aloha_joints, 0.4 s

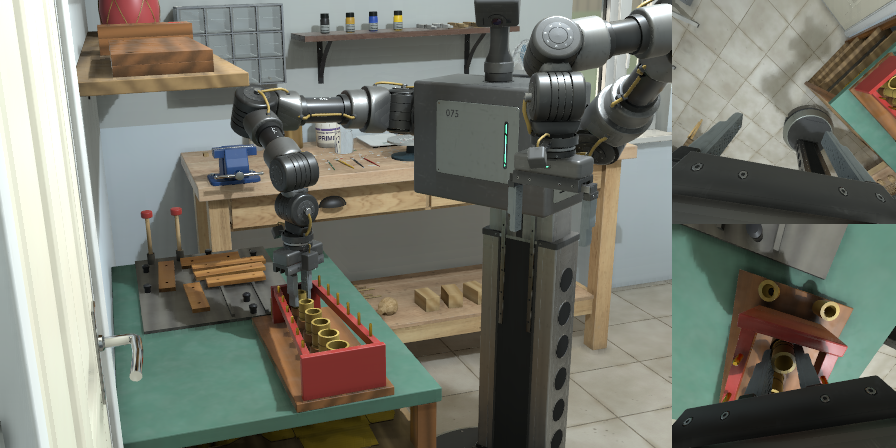R joints 97 28 -118 109 -65 -2 77, 483 -213 84, 0 -1 -100, -100 -3 0, 28. L joints -38 140 43 100 -76 35 138, 499 389 364, 0 0 -100, 0 -100 0, 110. Torso joints 724. Base. Camera 1559 967 740, -68 -67 -29, -70 72 -3
[-0.655, 2.440, 0.751, 1.751, -1.319, 0.617, 2.415, 1.00, 1.701, 0.485, -2.058, 1.900, -1.136, -0.026, 1.349, 0.25, 0.724, 0.000, 0.000, 0.000]

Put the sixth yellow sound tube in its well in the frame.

[-0.656, 2.440, 0.751, 1.750, -1.319, 0.617, 2.415, 1.00, 1.699, 0.485, -2.059, 1.898, -1.135, -0.027, 1.346, 0.35, 0.723, 0.000, 0.000, 0.000]
